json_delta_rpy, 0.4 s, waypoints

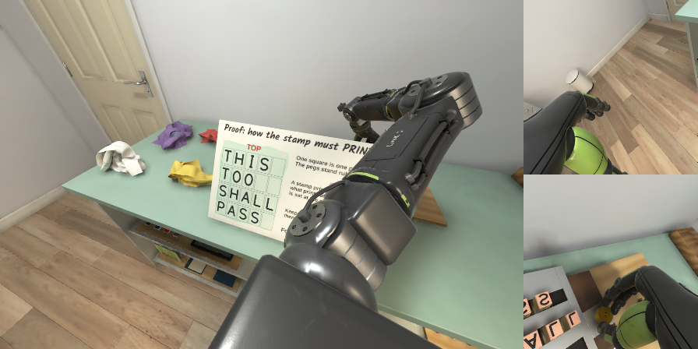R 12 -825 55, 0 1 -100, -75 -66 -1, 16, tips 14 30 124, 24 62 125, 5 60 125, -10 41 57, -21 41 52. L 524 267 226, 0 0 -100, -100 0 0, 96, tips 15 12 123, 21 -106 124, 4 -106 125, -13 -107 122, -28 -104 102. Base. Head -60 40. Camera 62 -76 465, 38 -66 -65, -87 -50 0

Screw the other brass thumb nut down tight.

{"right": {"position": {"x": 0.3, "y": 0.2, "z": 1.4}, "rotation": {"roll": 0.2, "pitch": -0.2, "yaw": -0.2}, "grip": 0.01, "thumb": {"thumb_x": 1.2, "thumb_y": 9.0, "thumb_z": -2.0}, "index": {"index_x": -1.2, "index_y": -4.9, "index_z": -1.0}, "middle": {"middle_x": 0.0, "middle_y": -4.0, "middle_z": -1.0}, "ring": {"ring_x": -0.4, "ring_y": 0.4, "ring_z": -0.7}, "little": {"little_x": 0.0, "little_y": 1.0, "little_z": -1.0}}, "left": {"position": {"x": -0.3, "y": 0.5, "z": -0.1}}, "base": {"forward": -0.1, "left": -0.1, "turn_left": 0.0}, "head": {"pan": 0.1, "tilt": -0.1}}
